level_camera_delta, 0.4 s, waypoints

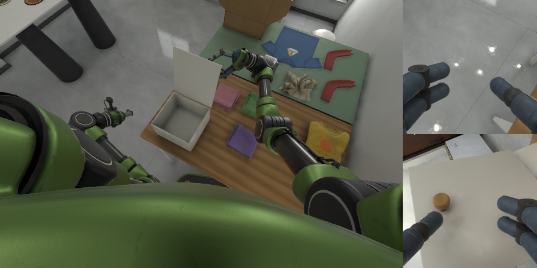R 54 548 527, -97 19 -17, 22 95 -23, 54, tips 0 -36 146, 12 35 146, -12 35 147. L -395 688 384, -18 73 66, 98 17 7, 40, tips 0 29 146, 12 -28 146, -12 -28 147. Base. Camera 825, 0 93 36, 100 0 0

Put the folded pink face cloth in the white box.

R500502500500500500501i500500500m500500500 L500502500500501499499t500500500i500500500m500500500 B500500500
